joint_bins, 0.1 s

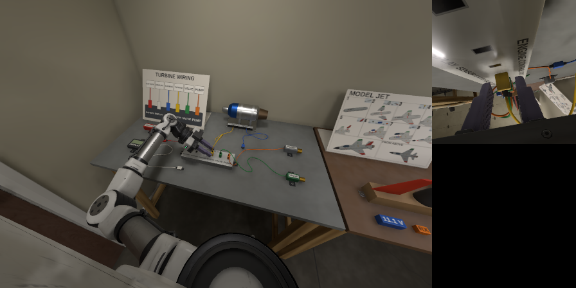R joints -84 73 81 88 -128 -92 -98, 675 188 52, 3 -82 -58, 100 4 0, 30. Torso joints 606. Camera 248 25 550, 68 21 -70, 30 -95 0

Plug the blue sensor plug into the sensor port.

128 128 128 127 128 127 128 69 128
